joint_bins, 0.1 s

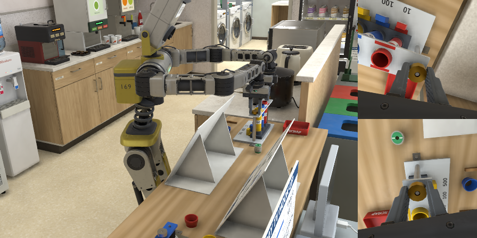R joints 89 4 -89 67 -91 91 165, 499 21 163, 0 0 -100, -98 22 0, 28. L joints 86 30 -82 59 -96 93 -165, 578 231 163, 0 0 -100, 24 97 0, 27. Torso joints 468. Base. Camera 334 -1671 804, -10 92 -37, 99 10 -4

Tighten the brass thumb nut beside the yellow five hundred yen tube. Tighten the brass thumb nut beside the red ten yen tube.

128 128 128 128 128 128 128 0 128 128 128 128 128 128 128 0 128 128 128 128
